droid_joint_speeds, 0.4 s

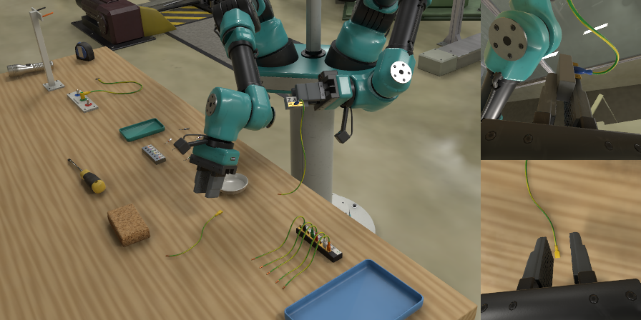R joints -14 76 44 -49 50 61, 923 -97 871, 44 -19 -88, -39 -92 0, 24. L joints 4 50 76 99 62 2, 782 90 1050, 52 -84 14, 59 47 66, 13. Camera 1874 280 1574, -81 -25 -53, -26 96 -6

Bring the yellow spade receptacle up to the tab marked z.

[0.00, 0.25, -0.34, 0.04, 0.08, -0.04, 0.75, 0.00, 0.00, 0.00, 0.00, 0.00, 0.00, 1.00]
